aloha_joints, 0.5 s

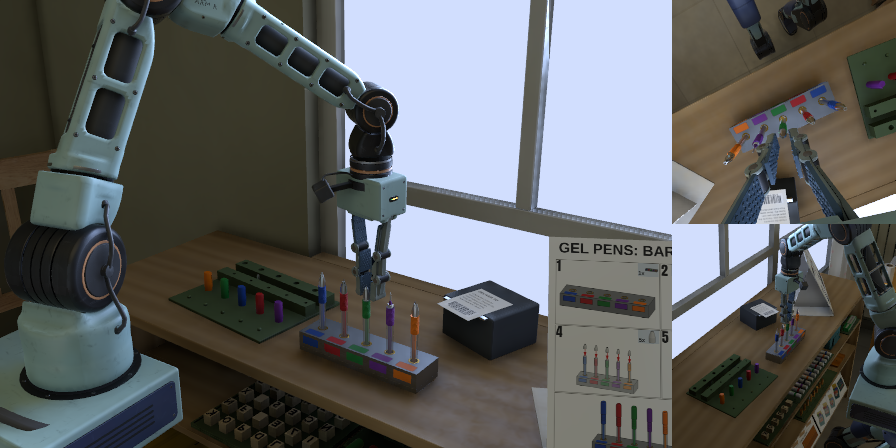R joints -11 25 -44 109 21 55 152, 440 -185 139, 0 0 -100, 25 97 0, 19. Torso joints 284. Camera -509 -759 644, 78 52 -34, 56 -83 -1
[-0.197, 0.433, -0.765, 1.895, 0.367, 0.954, 2.658, 0.14, 0.284]

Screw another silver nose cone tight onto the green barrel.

[-0.020, 0.358, -0.519, 1.918, 0.222, 0.917, 1.628, 0.14, 0.284]
